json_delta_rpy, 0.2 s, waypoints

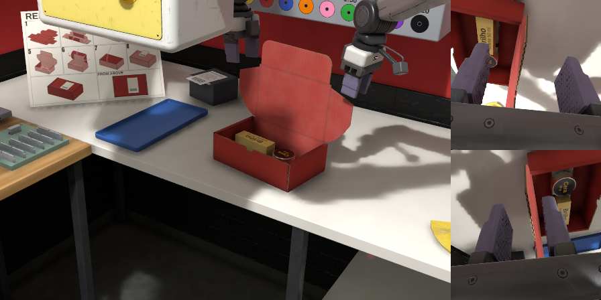R 473 -244 235, -1 15 -99, -99 16 3, 34. L 529 96 236, -5 -13 -99, 99 -14 -4, 69. Camera -758 -671 701, 76 48 -45, 54 -84 3

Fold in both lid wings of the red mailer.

{"right": {"position": {"x": -0.4, "y": 0.0, "z": -0.2}}, "left": {"position": {"x": 0.2, "y": -0.4, "z": -1.4}, "rotation": {"roll": 0.2, "pitch": -0.1, "yaw": -1.1}}}
